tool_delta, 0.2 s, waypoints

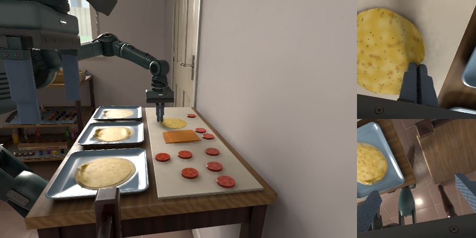R -176 78 302, -1 100 0, 4 0 -100, 110. L -68 280 856, 1 100 0, -98 1 -19, 3. Base. Camera 310, 1 31 95, 100 -3 0

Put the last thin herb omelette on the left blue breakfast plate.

R500500500500501500500 L501476433501500500497 B501500500
